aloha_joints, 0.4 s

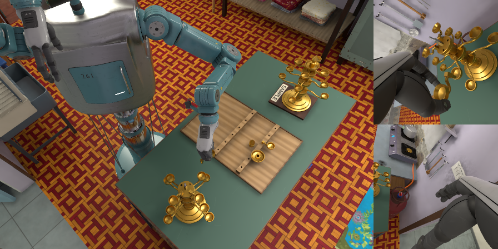R joints 148 20 -80 107 -69 100 -89, 287 -30 1455, 0 0 -100, 100 0 0, 96, tips 15 -12 123, 21 106 124, 4 106 125. L joints 14 56 -8 122 46 -76 2, 444 355 1077, 10 23 -97, -91 42 0, 18, tips 15 -23 124, 16 -66 126, 7 -45 63. Torso joints 445. Base. Camera 865 263 1939, -54 3 -84, 15 99 -7
[0.250, 0.976, -0.148, 2.121, 0.804, -1.320, 0.037, 0.18, 0.015, -0.023, 0.124, 0.016, -0.066, 0.126, 0.007, -0.045, 0.063, 2.577, 0.351, -1.395, 1.875, -1.196, 1.744, -1.560, 1.00, 0.015, -0.012, 0.123, 0.021, 0.106, 0.124, 0.004, 0.106, 0.125, 0.445, 0.000, 0.000, 0.000]

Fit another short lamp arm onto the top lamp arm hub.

[0.617, 0.696, -0.422, 2.013, 0.470, -1.651, 0.326, 0.02, 0.017, -0.042, 0.120, 0.018, -0.046, 0.120, 0.007, -0.045, 0.063, 2.576, 0.351, -1.395, 1.876, -1.196, 1.743, -1.559, 1.00, 0.015, -0.012, 0.123, 0.021, 0.106, 0.124, 0.004, 0.106, 0.125, 0.446, 0.000, 0.000, 0.000]
